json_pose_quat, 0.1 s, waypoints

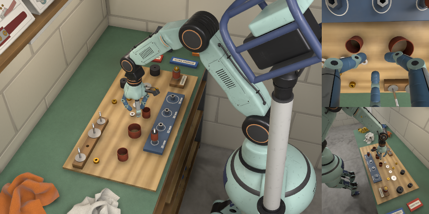R 482 -136 92, -2 0 -100, 53 85 -1, 41, tips 0 -28 147, 25 14 146, -25 14 147. Base. Camera 47 1005 1268, 20 -69 -69, -96 -28 0
{"arm": {"position": [0.482, -0.136, 0.092], "rotation": [0.009, -0.273, -0.962, 0.001], "gripper": 0.041, "thumb": [0.000, -0.028, 0.147], "index": [0.025, 0.014, 0.146], "middle": [-0.025, 0.014, 0.147]}, "base": [0.000, 0.000, 0.000]}

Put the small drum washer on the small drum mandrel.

{"arm": {"position": [0.514, -0.167, 0.069], "rotation": [0.003, -0.297, -0.955, 0.001], "gripper": 0.040, "thumb": [0.000, -0.028, 0.146], "index": [0.024, 0.014, 0.146]}}
